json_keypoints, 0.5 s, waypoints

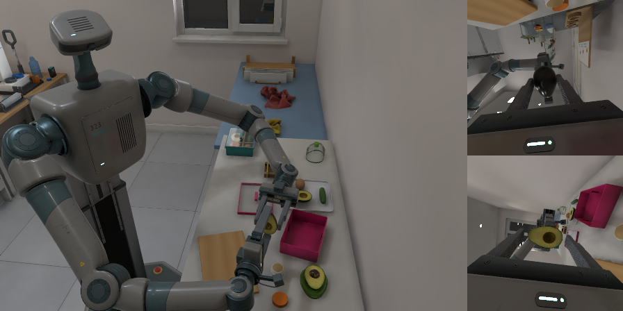R 622 135 209, -29 96 1, 0 1 -100, 110. L 617 149 202, 29 -96 1, 96 29 0, 61. Base. Camera 1018 -550 989, -50 66 -56, 80 59 -2
{"right": {"points": [656.8, 20.0, 207.8, 622.5, 134.4, 273.8, 622.2, 135.3, 143.5]}, "left": {"points": [582.1, 263.9, 201.2, 656.1, 161.0, 202.2, 578.3, 137.2, 201.8]}, "base": [0.0, 0.0, 0.000]}

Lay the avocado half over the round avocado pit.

{"right": {"points": [663.7, -6.1, 223.6, 629.2, 108.8, 288.8, 629.1, 108.9, 158.5]}, "left": {"points": [622.3, 274.9, 216.9, 693.2, 176.6, 180.9, 617.4, 153.2, 183.1]}, "base": [0.2, 0.5, 0.000]}
